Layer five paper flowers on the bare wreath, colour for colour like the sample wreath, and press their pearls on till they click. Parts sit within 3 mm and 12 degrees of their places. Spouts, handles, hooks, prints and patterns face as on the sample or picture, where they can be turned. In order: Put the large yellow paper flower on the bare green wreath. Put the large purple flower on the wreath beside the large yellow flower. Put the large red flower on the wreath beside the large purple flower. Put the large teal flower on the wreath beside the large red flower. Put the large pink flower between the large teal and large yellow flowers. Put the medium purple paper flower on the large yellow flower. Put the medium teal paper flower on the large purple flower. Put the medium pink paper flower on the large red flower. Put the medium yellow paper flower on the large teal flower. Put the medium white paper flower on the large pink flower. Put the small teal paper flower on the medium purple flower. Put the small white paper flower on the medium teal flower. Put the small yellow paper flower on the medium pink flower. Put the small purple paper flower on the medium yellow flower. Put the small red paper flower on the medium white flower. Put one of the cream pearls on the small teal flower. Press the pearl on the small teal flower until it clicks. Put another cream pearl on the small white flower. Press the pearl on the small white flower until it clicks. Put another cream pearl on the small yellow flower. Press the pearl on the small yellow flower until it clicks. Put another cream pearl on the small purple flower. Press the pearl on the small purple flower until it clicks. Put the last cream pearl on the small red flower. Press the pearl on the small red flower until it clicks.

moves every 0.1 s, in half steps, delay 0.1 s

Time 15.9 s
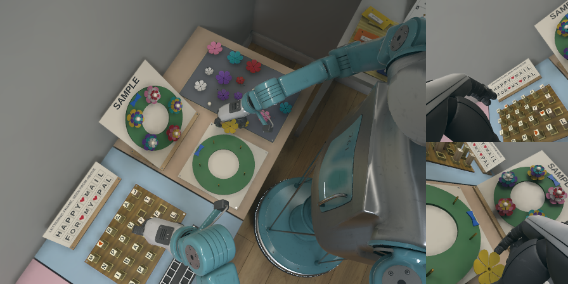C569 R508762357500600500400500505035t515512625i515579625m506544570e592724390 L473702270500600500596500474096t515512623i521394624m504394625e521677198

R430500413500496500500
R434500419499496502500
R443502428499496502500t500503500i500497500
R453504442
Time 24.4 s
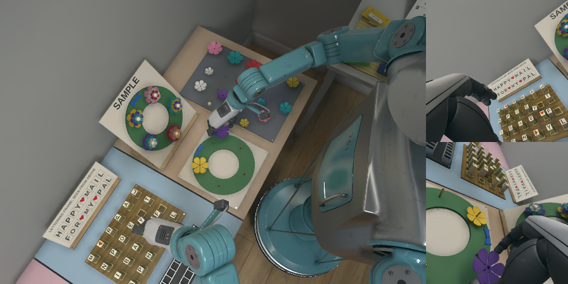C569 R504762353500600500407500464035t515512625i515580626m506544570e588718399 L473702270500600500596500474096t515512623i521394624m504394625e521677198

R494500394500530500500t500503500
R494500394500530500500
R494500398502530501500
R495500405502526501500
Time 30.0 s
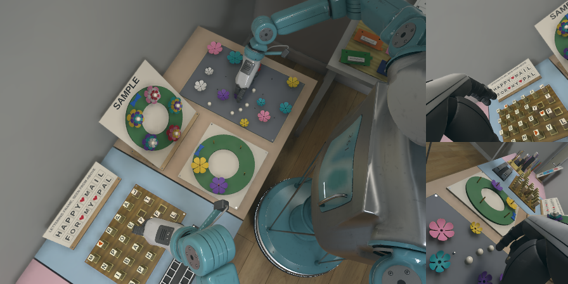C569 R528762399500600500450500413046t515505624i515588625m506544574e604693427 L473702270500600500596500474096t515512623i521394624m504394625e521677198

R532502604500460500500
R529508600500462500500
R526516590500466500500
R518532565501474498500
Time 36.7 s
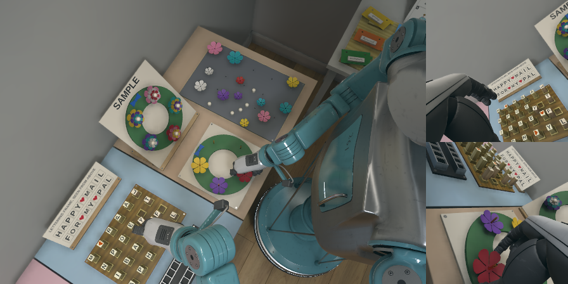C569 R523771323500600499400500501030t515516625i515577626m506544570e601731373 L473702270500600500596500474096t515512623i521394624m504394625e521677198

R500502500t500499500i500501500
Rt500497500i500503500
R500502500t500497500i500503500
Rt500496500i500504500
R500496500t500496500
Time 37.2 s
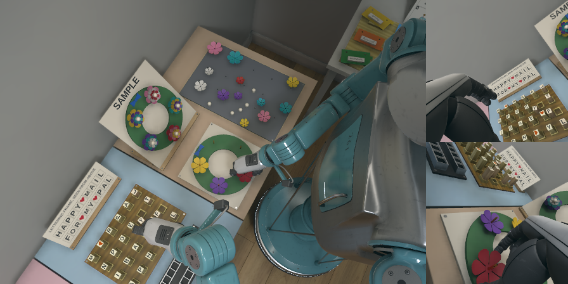C569 R523772323500600499400500501033t514513625i515580626m506544570e601731373 L473702270500600500596500474096t515512623i521394624m504394625e521677198

R499486502t500490500i500508500m500500502
R499474506t500492500m500500503
R499462529t500496500m500500503
R498454553t501500500m500500502
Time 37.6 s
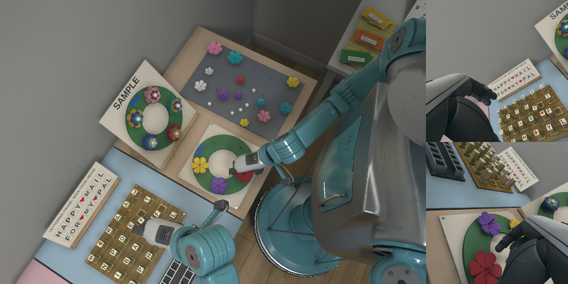C569 R523769324500600499400500501045t514505625i515587626m506544572e601731373 L473702270500600500596500474096t515512623i521394624m504394625e521677198

R497466580
R496482599501502498500
R495494607e517474581
R494498609e519468582
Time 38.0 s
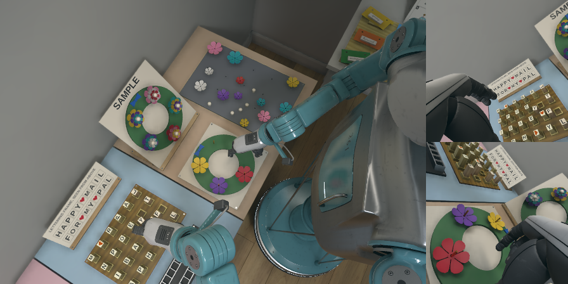C569 R522762342500600500400500502045t515505625i515588626m506544574e604727389 L473702270500600500596500474096t515512623i521394624m504394625e521677198

R495500610e523464579
R495500610500502500500e525460574 Le499494497
R495500610e525456569
R495502610502502501500e524452564
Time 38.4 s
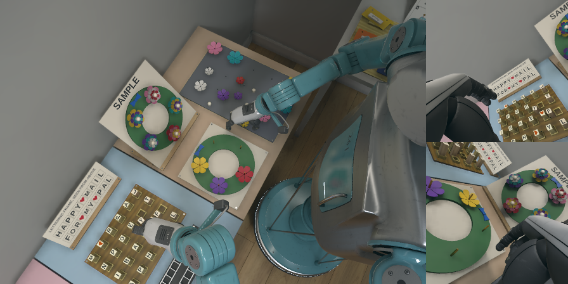C569 R521761365500600500400500502045t515505625i515588626m506544574e609718405 L473702271500600500596500474096t515512623i521394624m504394625e521676198

R495502610
R495500610500502500500
R495500610
R495500610500502500500
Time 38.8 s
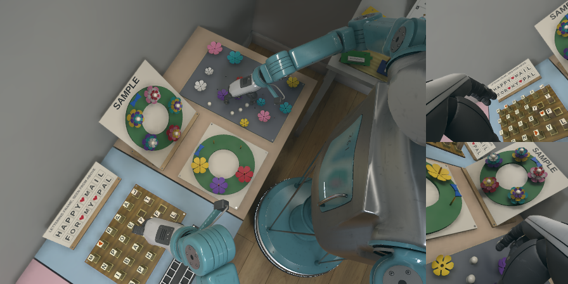C569 R520761389500600500400500503045t515505625i515588626m506544574e613708416 L473702271500600500596500474096t515512623i521394624m504394625e521676198

R495500610
R495500610500502500500
R495500610
R496502608
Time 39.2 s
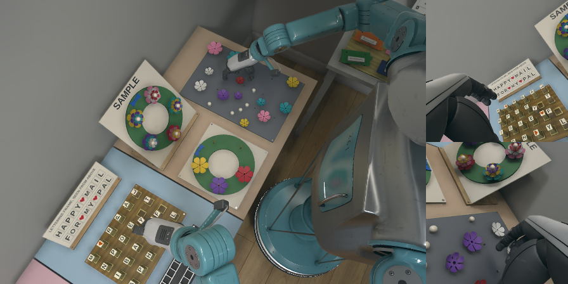C569 R520762412500600500400500504045t515505625i515588626m506544574e614698424 L473702270500600500596500474096t515512623i521394624m504394625e521676198

R495510601
R495518589502502501500
R498530566
R500540540
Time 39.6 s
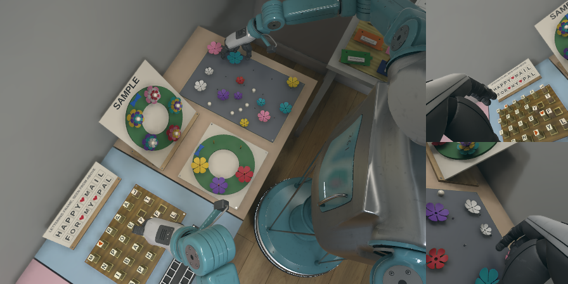C569 R519763430500600500400500505045t515505625i515588626m506544574e612695426 L473702270500600500596500474096t515512623i521394624m504394625e521676198

R500536518
R500524504
R500512500
hold
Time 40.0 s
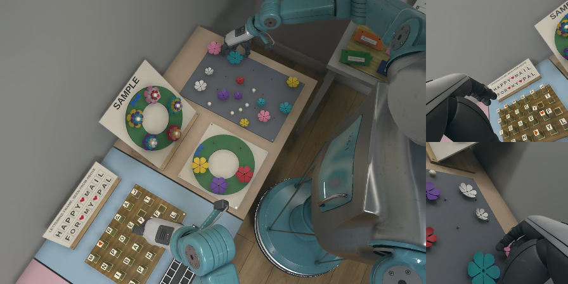C569 R519770436500600500400500505045t515505625i515588626m506544574e609698424 L473702270500600500596500474096t515512623i521394624m504394625e521676198

hold
hold
R500508500t500504500i500496500
R500516500
R500514500i500496500
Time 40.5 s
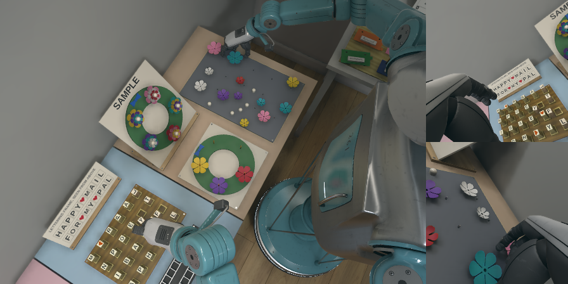C569 R519772436500600500400500505042t515507625i515586626m506544574e609699423 L473702270500600500596500474096t515512623i521394624m504394625e521676198

R500506500500498500500t500503500i500496500
Rt500503500i500496500
Rt500503500i500495500
Rt500503500i500495500
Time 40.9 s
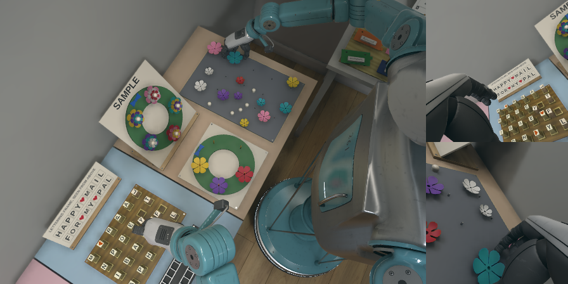C569 R519773436500600500400500504037t515510625i515582626m506544574e608699423 L473702270500600500596500474096t515512623i521394624m504394625e521676198

Rt500501500i500498500
Rm500500498
R500498500t500503500i500498500
R498488499m500500497
R500474496
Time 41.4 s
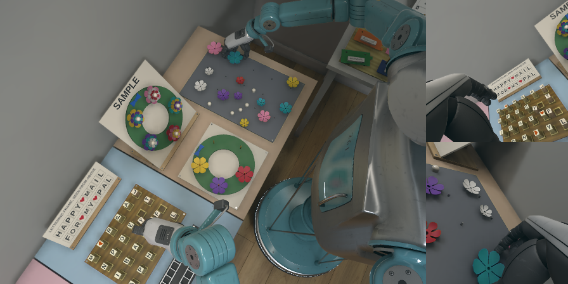C569 R519772436500600500400500504036t515511625i515580626m506544572e609699424 L473702270500600500596500474096t515512623i521394624m504394625e521676198

R501456480i501497500
R502448461
R502456431
R503474407
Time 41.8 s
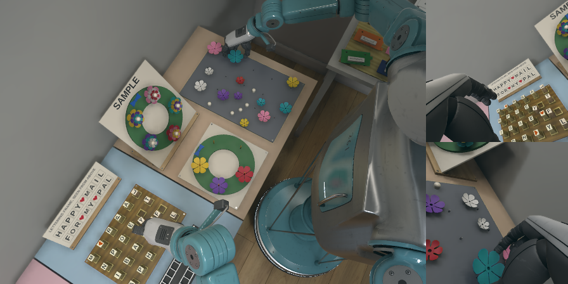C569 R519763428500600501400500504035t515511625i515580626m506544571e612695426 L473702270500600500596500474096t515512623i521394624m504394625e521676198

R503490394498498499500
R502496391
R504500392
R503500394500498500500
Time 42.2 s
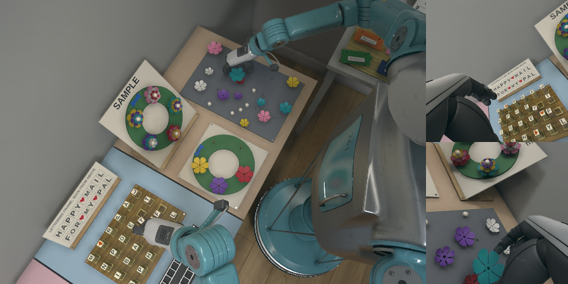C569 R519761405500600500400500504035t515511625i516580626m506544571e613702421 L473702270500600500596500474096t515512623i521394624m504394625e521676198

R504500392
R502500391
R502500391498498499500t501503500
R502500391
